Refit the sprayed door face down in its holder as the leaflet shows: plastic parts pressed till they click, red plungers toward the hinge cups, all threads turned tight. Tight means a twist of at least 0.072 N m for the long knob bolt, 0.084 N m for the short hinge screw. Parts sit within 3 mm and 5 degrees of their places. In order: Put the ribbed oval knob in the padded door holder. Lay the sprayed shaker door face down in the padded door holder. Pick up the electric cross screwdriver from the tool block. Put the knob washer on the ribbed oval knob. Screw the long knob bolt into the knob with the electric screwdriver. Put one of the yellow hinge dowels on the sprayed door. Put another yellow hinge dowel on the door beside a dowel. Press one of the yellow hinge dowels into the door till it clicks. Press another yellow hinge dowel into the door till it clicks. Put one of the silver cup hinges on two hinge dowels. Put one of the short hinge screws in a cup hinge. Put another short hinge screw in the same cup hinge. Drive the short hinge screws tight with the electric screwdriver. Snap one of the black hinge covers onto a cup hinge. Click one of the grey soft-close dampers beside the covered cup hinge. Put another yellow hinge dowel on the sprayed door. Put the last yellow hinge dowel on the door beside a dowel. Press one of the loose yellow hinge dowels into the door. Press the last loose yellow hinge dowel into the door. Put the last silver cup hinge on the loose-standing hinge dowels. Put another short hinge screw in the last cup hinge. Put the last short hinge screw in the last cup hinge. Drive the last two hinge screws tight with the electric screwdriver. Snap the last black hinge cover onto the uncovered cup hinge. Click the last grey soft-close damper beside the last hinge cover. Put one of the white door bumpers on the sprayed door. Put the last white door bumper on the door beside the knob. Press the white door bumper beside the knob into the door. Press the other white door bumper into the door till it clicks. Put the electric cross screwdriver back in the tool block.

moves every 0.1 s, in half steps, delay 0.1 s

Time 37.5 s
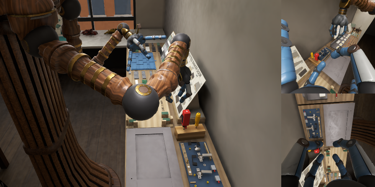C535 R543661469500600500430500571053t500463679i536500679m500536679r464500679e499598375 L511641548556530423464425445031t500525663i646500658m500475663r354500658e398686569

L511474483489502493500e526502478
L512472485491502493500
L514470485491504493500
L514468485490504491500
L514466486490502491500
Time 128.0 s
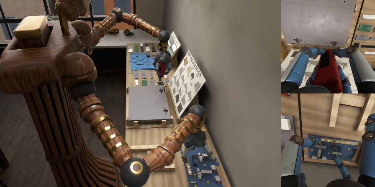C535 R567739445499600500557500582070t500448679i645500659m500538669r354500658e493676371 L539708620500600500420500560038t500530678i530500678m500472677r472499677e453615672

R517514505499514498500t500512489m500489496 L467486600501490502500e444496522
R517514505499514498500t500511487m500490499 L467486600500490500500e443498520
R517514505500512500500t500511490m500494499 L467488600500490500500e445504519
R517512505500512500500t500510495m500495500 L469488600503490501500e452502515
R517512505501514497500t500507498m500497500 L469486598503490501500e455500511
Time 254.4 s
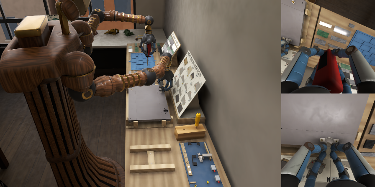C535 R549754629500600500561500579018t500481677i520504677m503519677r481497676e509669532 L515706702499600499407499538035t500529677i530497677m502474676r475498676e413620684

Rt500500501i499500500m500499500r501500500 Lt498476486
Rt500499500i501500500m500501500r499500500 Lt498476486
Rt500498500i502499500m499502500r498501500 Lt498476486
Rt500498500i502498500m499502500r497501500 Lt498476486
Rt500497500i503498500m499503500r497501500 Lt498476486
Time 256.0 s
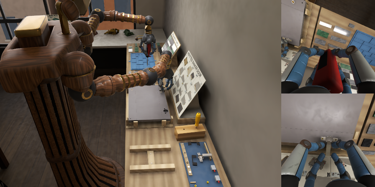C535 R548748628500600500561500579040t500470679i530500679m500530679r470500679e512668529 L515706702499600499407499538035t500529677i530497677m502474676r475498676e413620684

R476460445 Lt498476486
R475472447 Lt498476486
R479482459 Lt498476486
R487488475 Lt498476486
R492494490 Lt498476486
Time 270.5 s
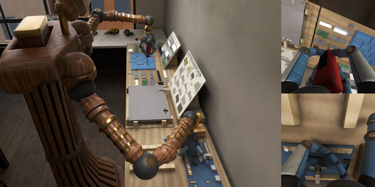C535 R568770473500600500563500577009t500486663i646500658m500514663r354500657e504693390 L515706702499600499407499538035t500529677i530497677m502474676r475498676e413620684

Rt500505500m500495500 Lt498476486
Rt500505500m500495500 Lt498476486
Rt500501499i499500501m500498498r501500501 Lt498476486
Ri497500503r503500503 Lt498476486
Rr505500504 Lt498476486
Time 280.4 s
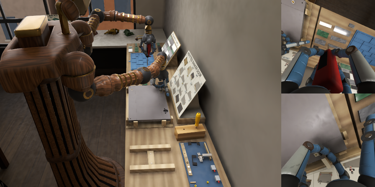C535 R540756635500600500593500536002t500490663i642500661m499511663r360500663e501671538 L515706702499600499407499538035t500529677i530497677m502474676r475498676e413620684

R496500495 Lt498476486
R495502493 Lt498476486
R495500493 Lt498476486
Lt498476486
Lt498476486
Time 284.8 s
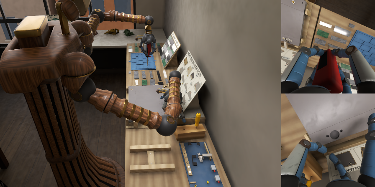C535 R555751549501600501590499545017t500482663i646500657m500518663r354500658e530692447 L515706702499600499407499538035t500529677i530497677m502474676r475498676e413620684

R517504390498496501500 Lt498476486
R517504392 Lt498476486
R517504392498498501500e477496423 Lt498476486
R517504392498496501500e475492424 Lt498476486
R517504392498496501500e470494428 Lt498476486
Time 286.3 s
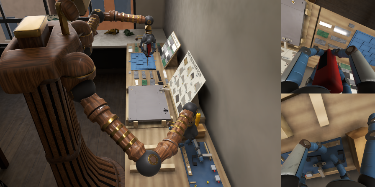C535 R567762481500600501586500551017t500482663i646500657m500518663r354500658e507696395 L515706702499600499407499538035t500529677i530497677m502474676r475498676e413620684

Lt498476486
Lt498476486
Lt498476486
Lt498476486
Lt498476486
Lt498476486
Lt498476486
Lt498476486
Lt498476486
Lt498476486
Lt498476486
R497500499 Lt498476486
R500502500 Lt498476486
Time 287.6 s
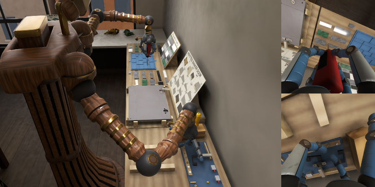C535 R567762481500600500586500551017t500482663i646500657m500518663r354500658e507696395 L515706702499600499407499538035t500529677i530497677m502474676r475498676e413620684

Lt498476486r536499474
Lt498476486
R497498499 Lt498476486
Re508492504 Lt498476487
Lt498476487
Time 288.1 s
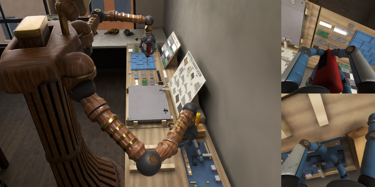C535 R568762482500600500586500551017t500482663i646500657m500518663r354500658e507696396 L515706702499600499407499538035t500529677i530497677m502474676r475498676e413620684

Lt498476487
R499506498 Lt498476486
R497522497 Lt498476486
R495530498 Lt498476486
R496526499 Lt498476486r536500475
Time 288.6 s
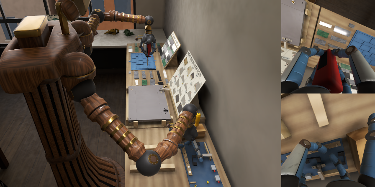C535 R567766482500600500586500551017t500482663i646500657m500518663r354500658e507696396 L515706702499600499407499538035t500529677i530497677m502474676r475498676e413620684

R497518499 Lt498476486
R499516496 Lt498476486
R499512496 Lt498476486m501534479
Lt499476486
Lt499476486
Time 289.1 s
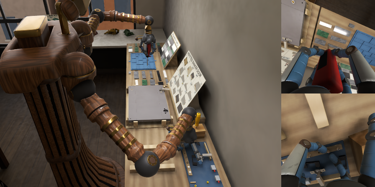C535 R567770482500600500586500551017t500482663i646500657m500518663r354500658e506699397 L515706702499600499407499538035t500529677i530497677m502474677r475498676e413620684

Rt500502500m500498500 Lt499476486m501534478
Rt500505500m500495500 Lt499476486
Rt500505500m500495500 Lt499476486
Rt500505500m500494500 Lt499476486
Rt500505500m500494500 Lt499476486
Rt500505500m500494500 Lt499476486
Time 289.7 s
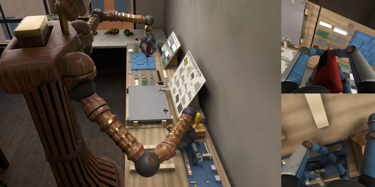C535 R567770482500600500586500551004t500488663i646500657m500512663r354500658e506699397 L515706702499600499407499538035t500529677i530497677m502474677r475498676e413620684

Rt500505500m500495500 Lt499476486
Rt500501498i499500501m500497497r501500501 Lt499476486
Ri496500503r503500503 Lt499476486
Ri495500504r504500503 Lt499476486
Ri496500504m500498498r502500502 Lt499476486
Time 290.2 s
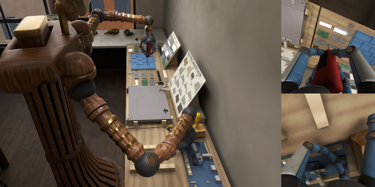C535 R567770482500600500586500551002t500489663i643500660m500510664r356500659e506699397 L515706702499600499407499538035t500529677i530497677m502474677r475498676e413620684

Ri497500503r502500501 Lt499476486
R497482499r503500502 Lt499476486
R497464499i499500500r502500502 Lt499476486
R498456501i499500500r501500501 Lt499476486
R498456505500502500500e518478504 Lt499476486
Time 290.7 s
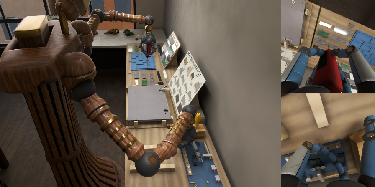C535 R567766482500600500586500551002t500489663i639500663m500510663r359500662e506698396 L515706702499600499407499538035t500529677i530497677m502474677r475498676e413620684

R495458523500504500500r500499500 Lt499476486
R490462544500508500500r501500500 Lt499476486
R486462569500512500500 Lt499476486
R483458584500514500500e547492562 Lt499476486
R481456591500514500500e550488569 Lt499476486
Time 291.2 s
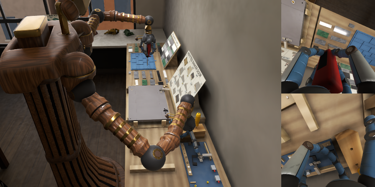C535 R565754494500600500590500544002t500489663i639500663m500510663r362500664e512695402 L515706702499600499407499538035t500529677i530497677m502474677r475498676e413620684

R480456594500514500500e554472570 Lt499476486
R481458596500516500500e557456571 Lt499476486
R481462596500516500500e551466578 Lt499476486
R479470598502516499500e539484586 Lt499476486
R478478601503516501500e532494591 Lt499476486
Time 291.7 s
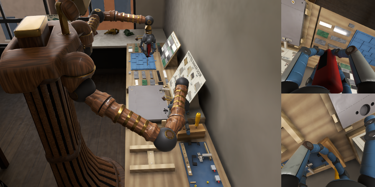C535 R560744521500600499595500530002t500489663i639500663m500510663r362500663e526687421 L515706702499600499407499538035t500529677i530497677m502474677r475498676e413620684

R479484603502516499500e527496596 Lt499476486
R479490603502516499500e522498598 Lt499476486
R479494603502516499500e515498598 Lt499476486
R479498603502516499500e510496600 Lt499476486
R479500603502516499500e506494602 Lt499476486
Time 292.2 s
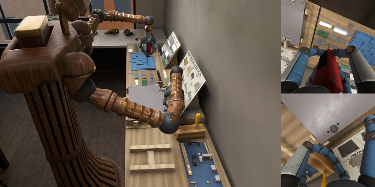C535 R555741550499600499599501515002t500489663i639500663m500510663r362500663e533685446 L515706702499600499407499538035t500529677i530497677m502474677r475498676e413620684

R479500603501518497500e502492601 Lt499476486
R479500603503518497500e497492601 Lt499476486
R479502603504516499500e491490603 Lt499476486
R479504603502516499500e486490605 Lt499476486
R479506603502516499500e480488607 Lt499476486
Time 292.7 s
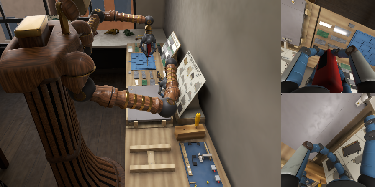C535 R549741579499600499600501498002t500489663i639500663m500510663r362500663e533683474 L515706702499600499407499538035t500529677i530497677m502474677r475498676e413620684

R479508603503516497500e475486604 Lt499476486
R481508602503516497500e469482606 Lt499476486
R481510602501516497500e460480609 Lt499476486
R480512600503516497500e454480610 Lt499476486
R482514589503516497500e452480598 Lt499476486
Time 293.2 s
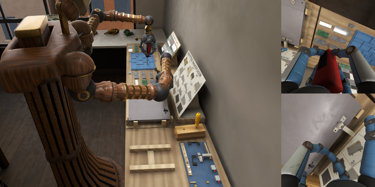C535 R544745609499600498598501482002t500489663i639500663m500510663r362500663e525678504 L515706702499600499407499538035t500529677i530497677m502474677r475498676e413620684

R485516573504512499500e449490586 Lt499476486
R492522543504506499500e460504556 Lt499476486
R498528511503502497500 Lt499476486
R502522495 Lt499476486
Lt499476486
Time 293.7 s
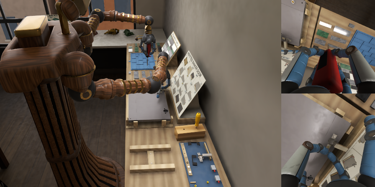C535 R541751623500600499597500474002t500489663i639500663m500510663r362500663e515677521 L515706702499600499407499538035t500529677i530497677m502474677r475498676e413620684

R499498496 Lt499476486
Lt499476486
Lt499476486
Lt499476486
Lt499476486
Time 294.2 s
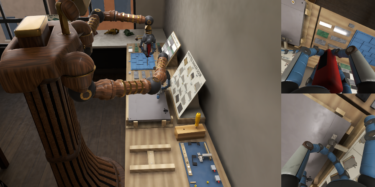C535 R541751623500600500597500474002t500489663i639500663m500510663r362500663e515678520 L515706702499600499407499538035t500529677i530497677m502474677r475498676e413620684

Lt499476486
Lt499476486
Lt499476486
Lt499476486
Lt499476486
Lt499476486
Lt499476486
Lt499476486
Lt499476486
Lt499476486
R496496495 Lt499476486r535499476
Lt499476486
Lt499476486
Lt499476486
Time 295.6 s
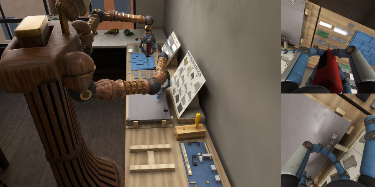C535 R541751622500600500597500474002t500489663i639500663m500510663r362500663e516678520 L515706702499600499407499538035t500529677i530497677m502474677r475498676e413620684

Lt499476486
R499502498 Lt499476486
R499510496 Lt499476486
R499514496 Lt499476486
R499512496
R499508496
R497506497
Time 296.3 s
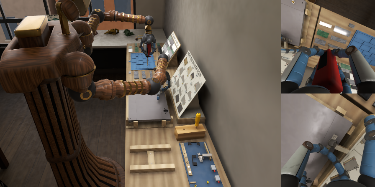C535 R541754622500600500597500474002t500489663i639500663m500510663r362500663e515679520 L515706702499600499407499538035t500529677i530497677m502474677r475498676e413620684

R497506497
R497506497
R497506497
hold
hold
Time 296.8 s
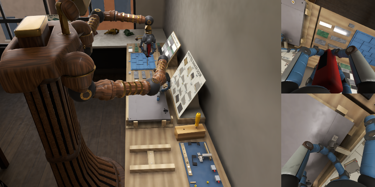C535 R541756622500600500597500474002t500489663i639500663m500510663r362500663e514680521 L515706702499600499407499538035t500529677i530497677m502474677r475498676e413620684

hold
Rt500501499m500499499
Rt500501500m500499500
Rt500499500m500501500
Rt500498500m500502500
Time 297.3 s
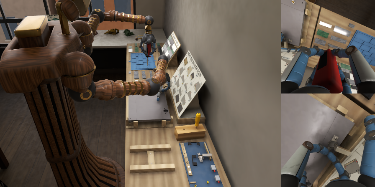C535 R541757622500600500597500474002t500489663i639500663m500510664r362500663e514680520 L515706702499600499407499538035t500529677i530497677m502474677r475498676e413620684

Rt500497500m500503500
Rt500496500i503500498m500505500r497500498
Ri505500496r495500496
Ri505500496r494500496
Ri504500497r496500497
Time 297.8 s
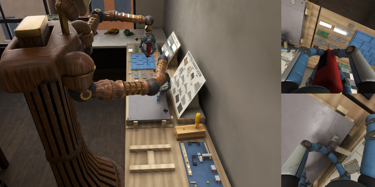C535 R541757622500600500597500474011t500484663i642500660m500515663r358500661e514680520 L515706702499600499407499538035t500529677i530497677m502474677r475498676e413620684

Rr498500498
Ri501500499r499500499
hold
R499488496
R499468496
R492452490
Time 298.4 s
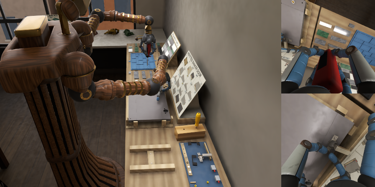C535 R541755622500600500597500474012t500484663i645500658m500516663r354500658e514680520 L515706702499600499407499538035t500529677i530497677m502474677r475498676e413620684

R478448474
R466456459e525500464
R459472449
R459486451
R465494461
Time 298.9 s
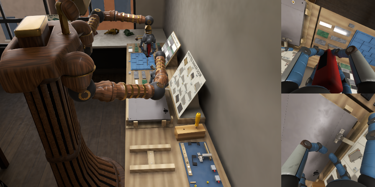C535 R534744614501600501597499474012t500484663i646500658m500516663r354500658e521681510 L515706701499600499407499538035t500529677i530497677m502474677r475498676e413620684

R479496476
R490498489
hold
hold
hold
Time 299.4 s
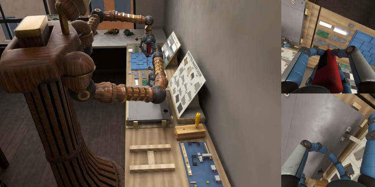C535 R530744610500600500597500474012t500484663i646500658m500516663r354500658e522684505 L515706702499600499407499538035t500529677i530497677m502474677r475498676e413620684

Rt500497502i499500501m500503502r501500501
Rt500479513i492500507m500521513r509500507
Rt500451520i479500515m500553520r521500515
Rt500430515i470500518m500576514r530500518
Rt500438503i473500514m500569502r526500514
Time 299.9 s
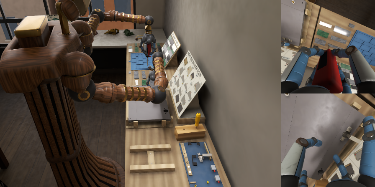C535 R531744610500600500597500474086t500447682i631500669m500552682r369500668e522684505 L515706702499600499407499538035t500529677i530497677m502474677r475498676e413620684

Rt500457495m500543494r516500507
Rm500519495
hold
hold
R499490496
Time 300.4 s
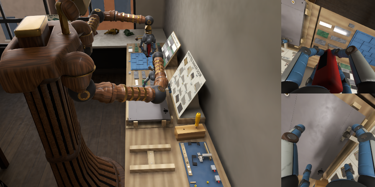C535 R530744610500600500597500474195t500391679i610500679m500609679r390500679e522684505 L515706702499600499407499538035t500529677i530497677m502474677r475498676e413620684

R499480496
R497472497
R497468497t500503500i497500500m500497500r503500500 L499492496
R490466497t500505500i495500500m500495500r506500500 L498476494
R483466493i495500500 L500460489
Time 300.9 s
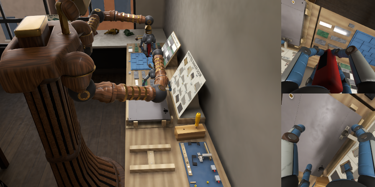C535 R530738610500600500597500474195t500393679i608500679m500607679r392500679e523682505 L515705701499600499407499538035t500529677i530497677m502474677r475498676e413620684

R468476492t500503500i496500500m500496500r505500500e501490504 L510470461500504500500e516488497
R456488488t500503500i496500500m500496500r505500500 L520492431500510500500e527496497
R450496486t500503500i496500500m500496500r505500500 L526508412500514500500e533502497
R452500483t500503500i496500500m500496500r505500500 L529514407500514500500t499476486i466498479m500535478r535500476e537508498
R456502477501496502500t500503500i496500500m500496500r505500500e505502490 L530514405500512500500e541510496
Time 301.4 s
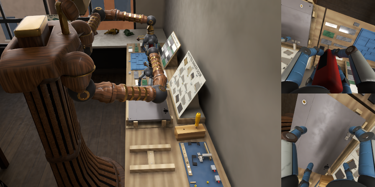C535 R520734607501600500597500474182t500399679i600500679m500600679r401500679e523682504 L520703687498600499410499545035t500529677i530497677m502474677r475498676e416617683

R465502466501492502500t500503500i496500500m500496500r505500500e517490475 L530514405499512498500e545512495
R482502455501490502500t500503500i496500500m500497500r505500500e519496464 L530514405499514498500e547512494
R501502449501488502500t500503500i496500500m500497500r505500500e515506457 L528514405498514501500e550512493
R513504447501488502500t500503500i496500500m500497500r505500500e513510453 L528516405498512501500e554514492
R518504447502488499500t500504500i496500500m500497500r505500500e513508453 L530516405499512498500e555516489
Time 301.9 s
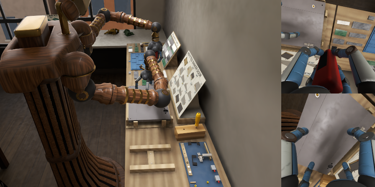C535 R515735597500600502599500483171t500404679i594500679m500594679r409500679e527683495 L528708661498600499417499555035t500529677i530497677m502474677r475498676e427618682

R516504450502486499500t500504500i496500500m500496500r505500500 L528516405499514498500e559518488
R516504450501486502500t500504500i496500500r505500500 L528514405500514500500e562516484
R519504451501488502500t500503500i496500500m500496500r505500500 L526514406498512501500e564516482
R518504449502488499500t500503500i496500500m500496500r505500500 L528514410498512501500e566514477
R518502449502488499500t500504500i496500500m500496500r505500500 L525512419499512498500e560512477
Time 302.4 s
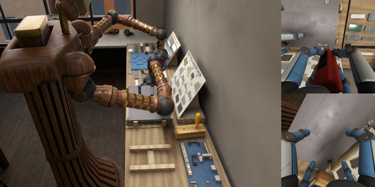C535 R521737584500600504600500495160t500410679i588500679m500589679r417500679e531685480 L537713636498600499424499565035t500529677i530497677m502474677r475498676e442621678

R518504449500488500500t500504500i496500500m500496500r505500500 L520510431499510498500e550514480
R517502452500488500500t500504500i496500500m500496500r505500500 L513508451499506498500
R517504452502488499500t500504500i496500500m500496500r505500500 L506508470499504498500
R517504452502488499500t500504500i496500500m500496500r505500500
R518504449502486499500t500504500i495500500m500496500r505500500 L499498496
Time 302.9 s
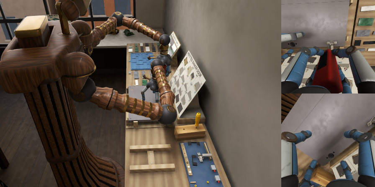C535 R526738571500600506600500507147t500416679i582500679m500583679r424500679e532688466 L542717623499600499429500570035t500529677i530497677m502474677r475498676e453623674

R518504449502486499500t500504500i495500500m500496500r505500500e502500451
R518504449500488500500t500504500i495500500m500496500r505500500e502498451
R518504449500488500500t500504500i495500500m500496500r505500500e498500452
R518504449502488499500t500503500i495500500m500496500r505500500e495502451
R519502451502488499500t500503500i495500500m500496500r505500500e495500451
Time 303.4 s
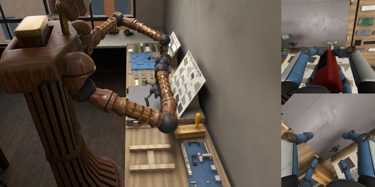C535 R532740557500600508598499520135t500423679i575500679m500577679r431500679e532689451 L542717623500600499428500570035t500529677i530497677m502474677r475498676e453624674

R518502449502488499500t500504500i495500500m500495500r505500500e494500453
R518504449502488499500t500504500i495500500m500495500r505500500e492500452
R516504450502488499500t500505500i495500500m500495500r505500500
R519504451502488499500t500504500i495500500m500495500r505500500
R519504451502488499500t500505500i495500500m500495500r505500500
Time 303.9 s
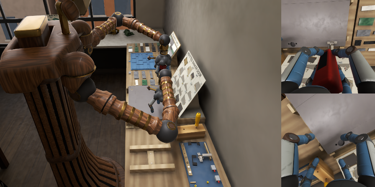C535 R537741544500600510595497532122t500429679i567500679m500571679r439500679e530689436 L542717623500600499428500570035t500529677i530497677m502474677r475498676e453623674

R518504449502486499500t500505500i495500500m500495500r505500500
R518504449501486497500t500505500i495500500m500495500r505500500e490494455
R518504449501488497500t500505500i495500500m500495500r505500500e490492455
R519502451502488499500t500505500i495500500m500495500r505500500
R518504449502488499500t500506500i495500500m500495500r505500500
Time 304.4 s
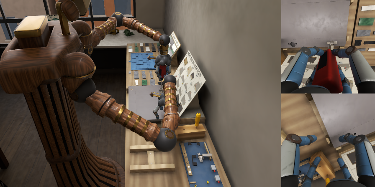C535 R543743531500599512590495543107t500437679i560500679m500563679r446500679e526689422 L542717623500600499428500570035t500529677i530497677m502474677r475498676e453624674

R516504450502488499500t500506500i495500500m500495500r505500500
R516504450502488499500t500506500i494500500m500494500r505500500
R519504451501488497500t500506500i494500500m500494500r505500500e484492461
R519504451501488497500t500506500i494500500m500494500r505500500e484490461
R518504449502488499500t500506500i494500500m500494500r505500500e482492462
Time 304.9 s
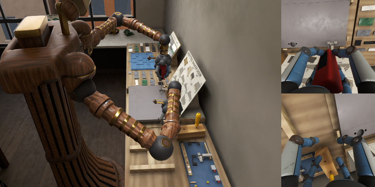C535 R548744518499599514584493554089t500446679i552500679m500555679r454500679e521688410 L542717623500600499428500570035t500529677i530497677m502474677r475498676e453624674

R518504449502488499500t500506500i494500500m500494500r505500500
R518502449501488497500t500506500i494500500m500494500r505500500
R517502452501488497500t500506500i494500500m500494500r505500500
R517504452501486497500t500506500i494500500m500494500r505500500
R521506452503488497500t500506500i494500500m500494500r505500500
